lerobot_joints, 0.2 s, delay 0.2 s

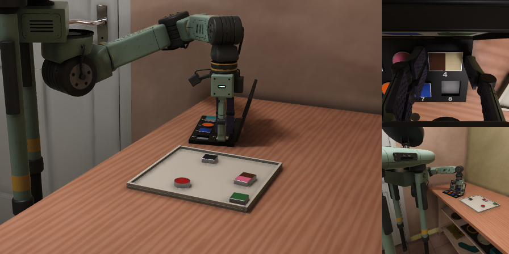R joints -34 103 76 117 73 95 114, 601 -188 849, 3 -1 -100, -33 -94 0, 53. Torso joints 539. Base. Camera 297 -1476 1276, 16 94 -30, 99 -16 2
{"j1.pos": -34.5, "j2.pos": 103.2, "j3.pos": 76.3, "j4.pos": 117.4, "j5.pos": 73.4, "j6.pos": 94.8, "j7.pos": 114.0, "grip.pos": 44, "t1.pos": 539.4, "forward.pos": 0.0, "left.pos": 0.0, "turn_left.pos": 0.0}

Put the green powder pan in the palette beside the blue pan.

{"j1.pos": -32.0, "j2.pos": 105.8, "j3.pos": 73.1, "j4.pos": 116.6, "j5.pos": 71.1, "j6.pos": 95.6, "j7.pos": 111.9, "grip.pos": 32, "t1.pos": 539.4, "forward.pos": 0.0, "left.pos": 0.0, "turn_left.pos": 0.0}
